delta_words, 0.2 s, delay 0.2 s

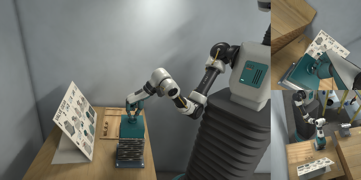R 25 450 656, -3 100 -2, -100 -4 -6, 0, tips 14 38 125, 17 57 125, 7 44 69, -10 42 62, -22 41 56. Base. Camera 698, 3 43 90, 100 -8 0

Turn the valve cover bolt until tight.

R down 1 open 5t502495500i500505500m500500499r500500500l500500499 B500500500
